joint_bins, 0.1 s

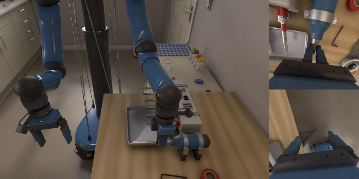R joints 3 34 87 9 -108 -166, 652 -211 956, 21 13 -97, -21 -96 -18, 94. L joints -4 57 40 0 -96 -98, 730 176 938, 3 0 -100, 98 -19 3, 17. Torso joints 660. Camera 1108 -27 1520, -76 19 -62, 23 97 1

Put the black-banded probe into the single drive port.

128 128 128 128 128 128 255 128 128 128 128 128 128 88 128
